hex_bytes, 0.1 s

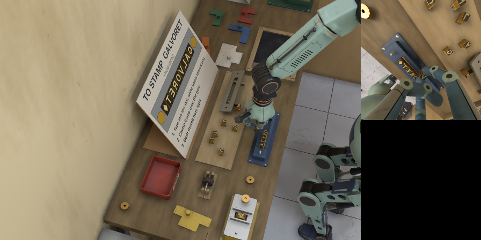R 228 1348 925, 0 100 0, -8 0 100, 21, tips 0 28 102, 12 6 147, -13 6 147. Base. Camera 1422, -2 81 58, 100 2 0

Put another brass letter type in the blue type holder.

78D84181D803802917F48800800800800800800800800800800800800
